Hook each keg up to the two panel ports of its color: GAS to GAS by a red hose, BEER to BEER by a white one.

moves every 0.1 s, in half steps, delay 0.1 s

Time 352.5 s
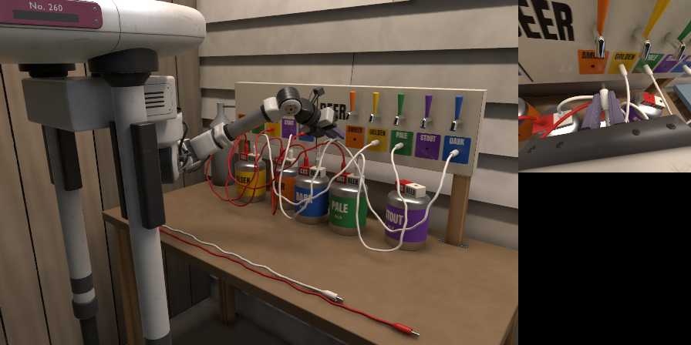C516 R563562560573552545567463435014e440572543

R534526545
R528522534
R522516525
R510510512
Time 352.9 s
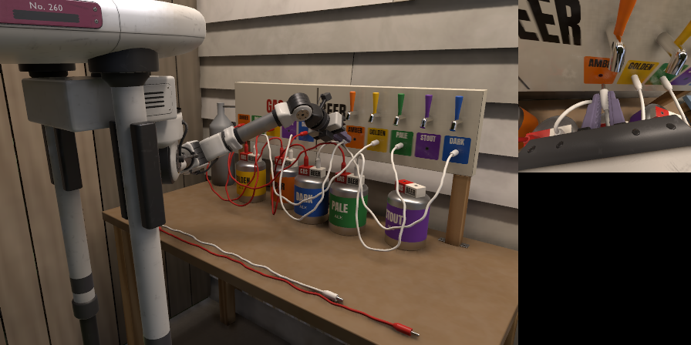C516 R569566569571552548569462439014e446573543

R504504503
hold
hold
hold
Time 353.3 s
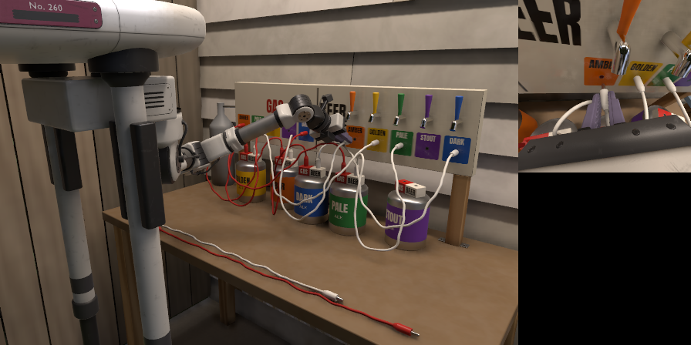C516 R570567570571552548569462439014e447574543

hold
hold
R506494509
R511490518
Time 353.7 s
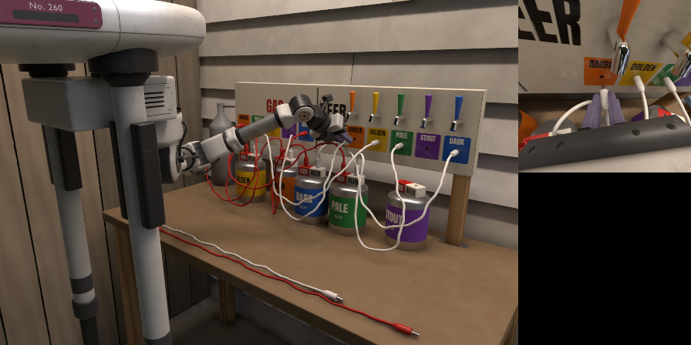C516 R570567570571552548569462438014e447574543

R515496519
R517508516
R516508513
R510502512
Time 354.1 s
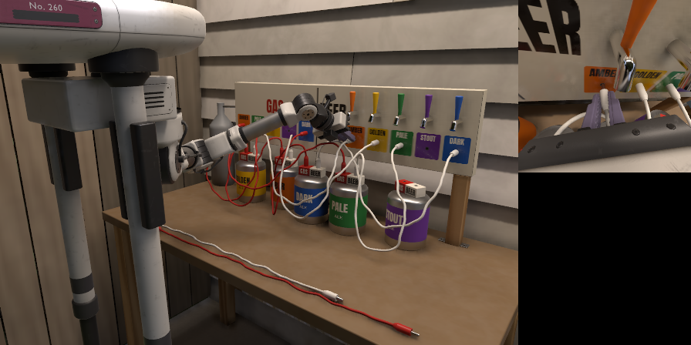C516 R574567574571552548569462439014e450572543

R508500510
R508500510
R508500510
hold
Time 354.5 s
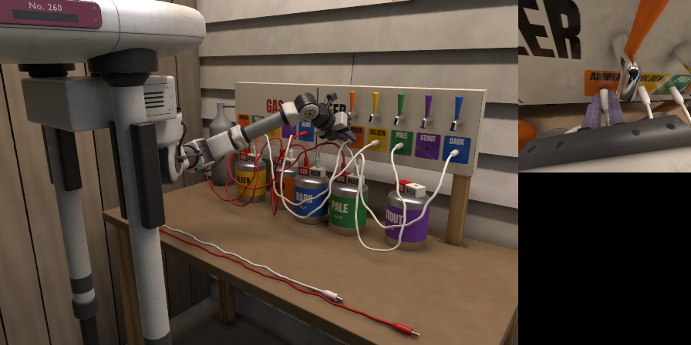C516 R575566575571552548569462439014e451572543

hold
hold
hold
hold
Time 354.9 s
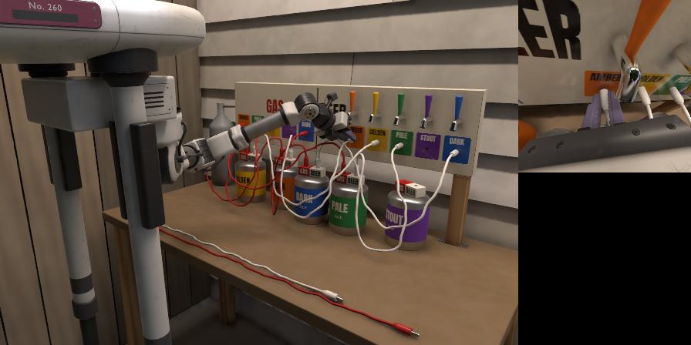C516 R575566575571552548569462439014e451572543

hold
R510500510502498498500
R517502519
R522502525505498497500
R525502529
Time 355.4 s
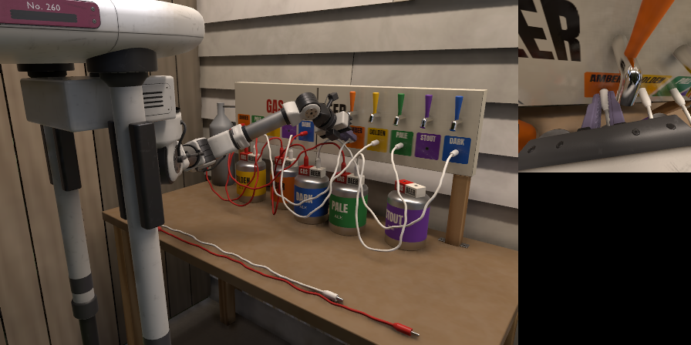C516 R576566576570552548570463439014e452571543

R522502525
R520502522
R513502517
R506502509503500496500
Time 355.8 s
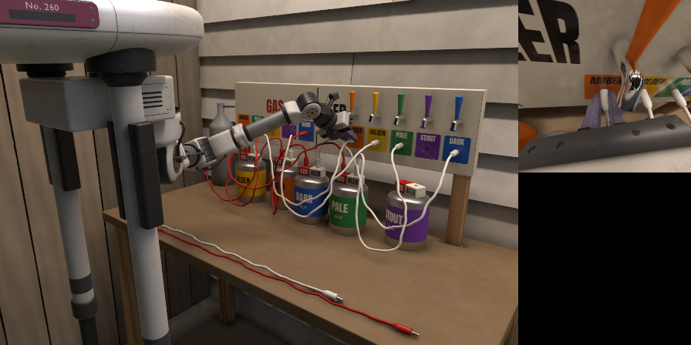C516 R576566576570553548570463439014e453571543

R502502502
R498500498500500498500
R498500498
R498500498
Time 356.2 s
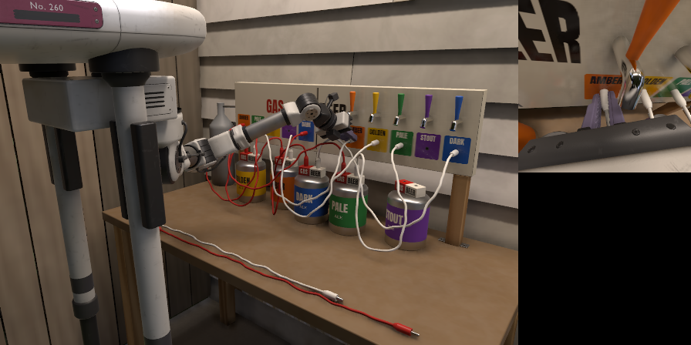C516 R576566576571552548569463438014e452571543

hold
hold
R498500498500500500514
hold
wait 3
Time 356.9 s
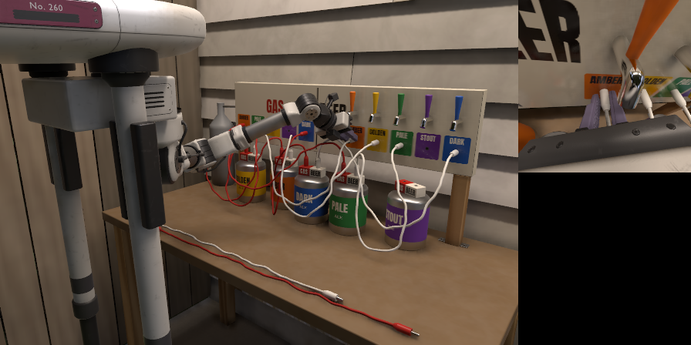C516 R576566576571552548569463438025e452572543

hold
R489492494
R471476482
R441466466493504507500
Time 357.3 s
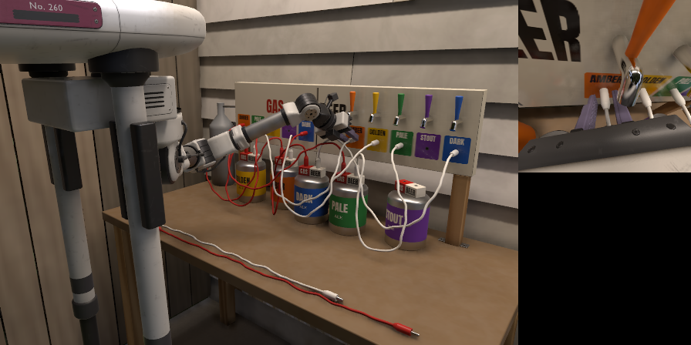C516 R575566575571552548569463438028e451572543

R414466449480510519500
R395478441467518532500
R388494438457524543500
R384504437450526549500
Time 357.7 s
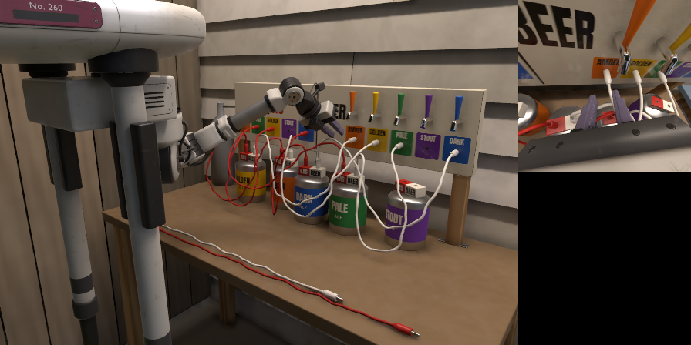C516 R558560566566565537570464439028e442566544

R380508434447524551500e471452503
R378512434450512549500e451432501
R376524435456492547500
R381538439469468543500e414418483
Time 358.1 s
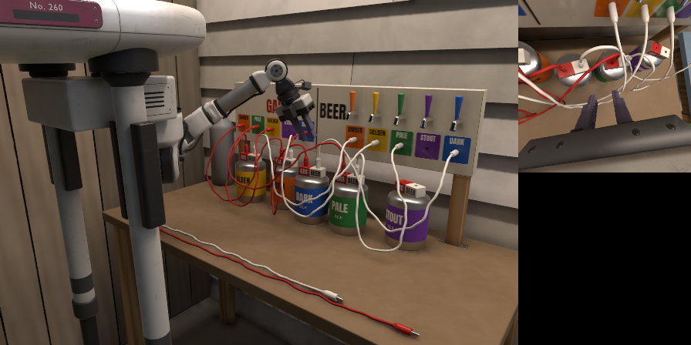C516 R534562553541591501573467440028e433555545

R399552444483448537500e410428479
R417558454494434529500
R436560461503428525500
R449560470512428525500
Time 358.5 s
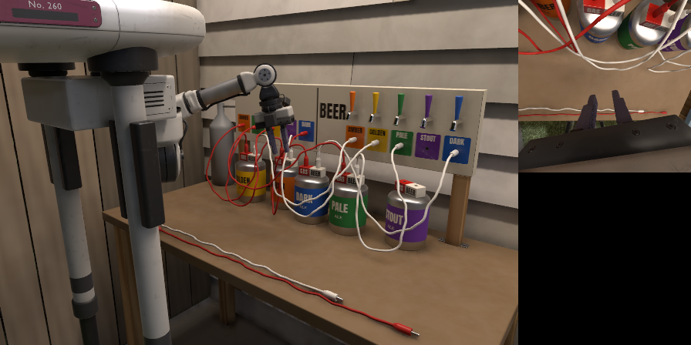C516 R512572541518598497594482473028e417543541

R454558473515430525500
R452558474517430526500
R445560477517430528500
R430564481519432528500
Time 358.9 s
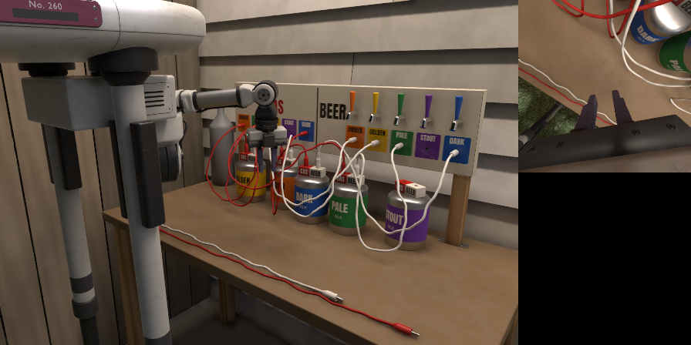C516 R502585535498599511597499523028e414536539

R411568485521436530500e505448487
R393568494523444531500e493450482
R382562502525456531500
R376554511527472530500
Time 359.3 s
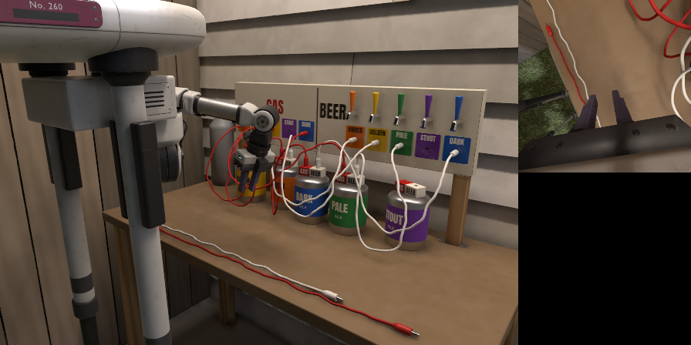C516 R484599532470594519576511565028e415526537

R374548521527484528500
R372540528530494526500e451504480
R372536532530500524500e445508477
R374536533530502522500
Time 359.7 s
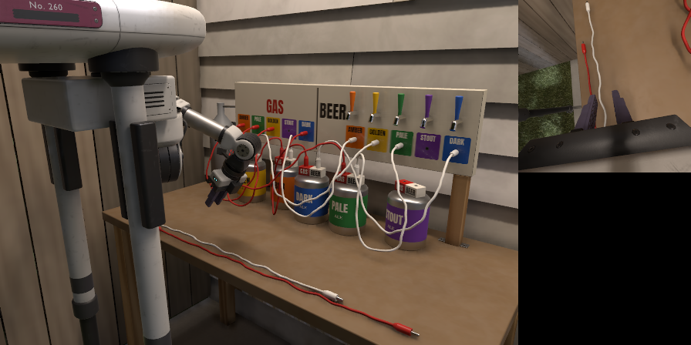C516 R458609536450580531563510577028e407525533

R376534533530502522500
R386536531529502520500
R403540530523502517500e452540485
R426546525516502513500e457552492
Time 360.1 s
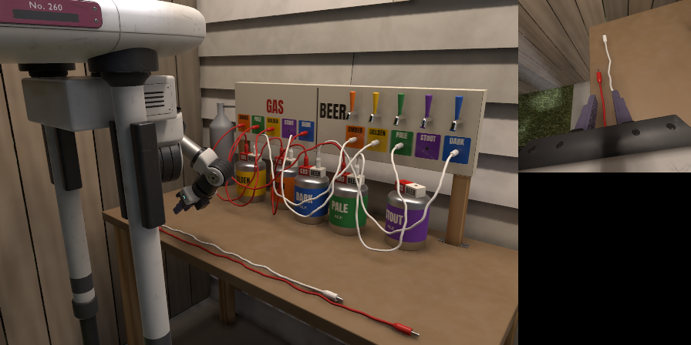C516 R432617542439564547563502578028e398525528

R449550521509502508500e476548497
R472546517
R486538511
R493526507500500500500
